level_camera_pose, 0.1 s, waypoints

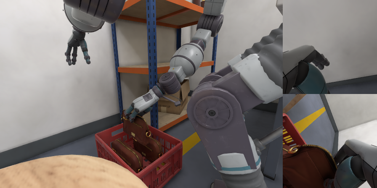R -52 291 630, -47 80 38, -77 -15 -63, 8, tips 22 43 151, 29 71 154, 5 72 152. L -357 -5 797, 0 100 0, 87 0 -49, 119, tips 21 14 152, 30 -130 154, 6 -130 154. Camera 578, -1 25 97, 100 5 0
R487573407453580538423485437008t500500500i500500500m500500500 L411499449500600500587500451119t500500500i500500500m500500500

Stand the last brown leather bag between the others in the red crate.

R487582408453580538423485437000t500516495i500486495m501489494
